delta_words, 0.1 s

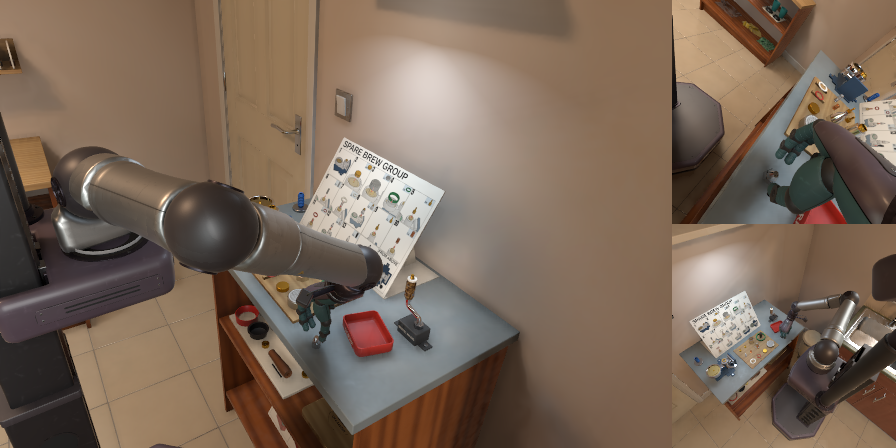R -6 665 719, 3 100 -5, -61 6 79, 32, tips 15 23 125, 23 70 126, 6 71 125, -10 40 65, -21 39 59. Base. Camera 713, 3 49 87, 100 -6 0

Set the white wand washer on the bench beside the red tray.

R up 4 tipaway 0 close 1t500500500i500500500m500500500r500500501l500500501 B500500500
